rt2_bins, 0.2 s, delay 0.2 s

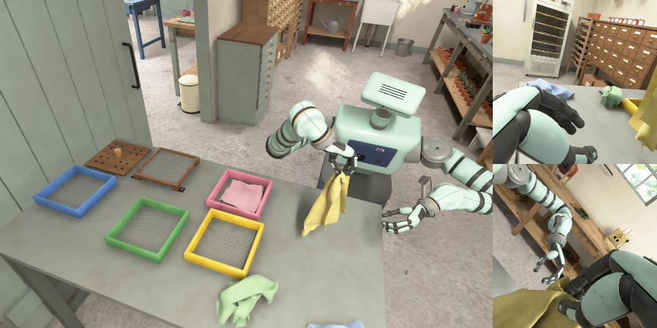R 551 -125 339, -1 18 -98, -13 98 18, 0, tips 14 33 103, 17 45 105, 3 46 104. L 514 54 165, 0 -87 -49, -100 1 -1, 25, tips 13 -21 104, 18 -57 105, 3 -60 105. Base. Camera 1230 -201 858, -74 -22 -63, -32 94 4

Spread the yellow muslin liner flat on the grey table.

0 128 128 128 128 128 128 255 128 128 128 128 128 128 128 128 128 127 116 131 127 129 128 175 128 128 128 128 128 128 128 128 128 128 128 128
